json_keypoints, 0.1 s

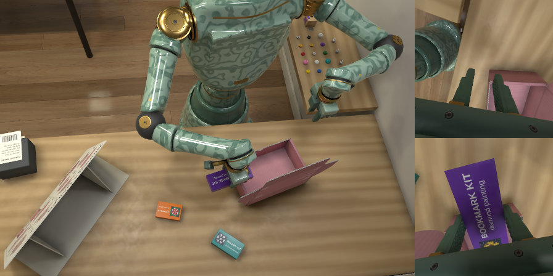R 504 -185 119, -1 -2 -100, -100 -3 1, 57. L 400 163 186, -1 0 -100, 99 -13 -1, 29. Base. Camera 815 -451 1243, -38 20 -91, 33 94 7
{"right": {"points": [505.1, -181.8, 239.1, 542.2, -183.4, 118.7, 465.3, -185.8, 119.6]}, "left": {"points": [401.2, 163.7, 306.2, 425.0, 160.2, 186.1, 376.0, 166.6, 186.3]}, "base": [0.0, 0.0, 0.000]}

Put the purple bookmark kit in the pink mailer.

{"right": {"points": [505.9, -118.7, 238.6, 541.0, -119.7, 118.3, 468.7, -121.7, 119.0]}, "left": {"points": [401.1, 163.9, 306.2, 424.9, 160.1, 186.1, 375.9, 166.6, 186.3]}}
